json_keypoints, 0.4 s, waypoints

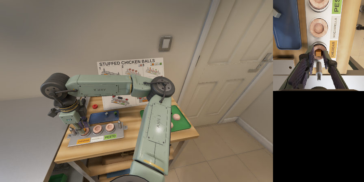R 549 196 50, 0 0 -100, -100 0 0, 23. Base. Camera 242 -14 476, 79 -13 -60, -17 -99 0
{"arm": {"points": [548.4, 196.4, 169.8, 570.0, 196.3, 49.9, 527.2, 196.4, 49.8]}, "base": [0.0, 0.0, 0.000]}

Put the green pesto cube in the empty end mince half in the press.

{"arm": {"points": [553.5, 188.5, 182.5, 576.1, 193.8, 62.6, 531.4, 183.4, 62.5]}, "base": [-0.1, 0.0, 0.000]}
